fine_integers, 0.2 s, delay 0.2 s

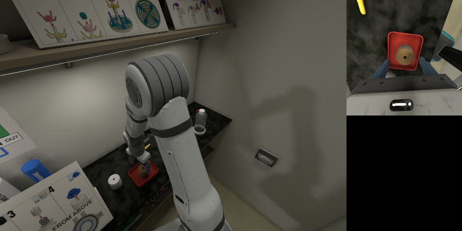R 445 104 80, 0 0 -100, -83 -56 0, 82. Base. Camera 3 116 726, 73 -31 -61, -39 -92 0
44467,10395,8033,-27683,14767,22,8237,0,0,0

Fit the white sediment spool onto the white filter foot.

44139,18493,8401,-27037,15940,-10,8237,12,0,0
